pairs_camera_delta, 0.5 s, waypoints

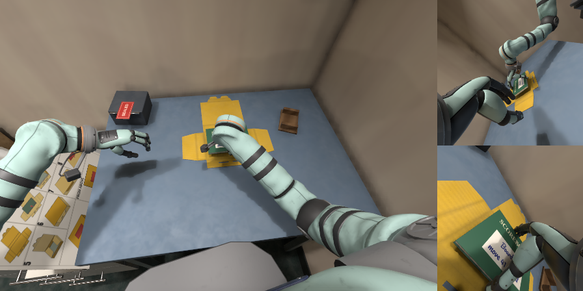R 31 -22 723, 18 51 84, -14 -83 54, 81, tips 12 -18 99, 18 97 100, 3 96 102. L -214 15 567, 31 41 86, -85 53 5, 26, tips 13 -20 105, 17 -59 105, 3 -59 105. Base. Head -17 50. Camera 1390, 3 -57 -82

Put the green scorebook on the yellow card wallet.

R: position x=+0 y=+8 z=+13 rotation rx=+0.1 ry=+0.0 rz=-0.1 thumb thumb_x=-1 thumb_y=+12 thumb_z=+4 index index_x=-1 index_y=-11 index_z=+4 middle middle_x=+0 middle_y=-5 middle_z=+1 | L: position x=+0 y=+0 z=+0 rotation rx=-0.1 ry=+0.0 rz=+0.0 grip=-1 index index_x=+1 index_y=-1 index_z=-1 middle middle_x=+0 middle_y=+0 middle_z=+0 | base forward=+0 left=+0 turn_left=+0.0 | head pan=+0.1 tilt=-0.1
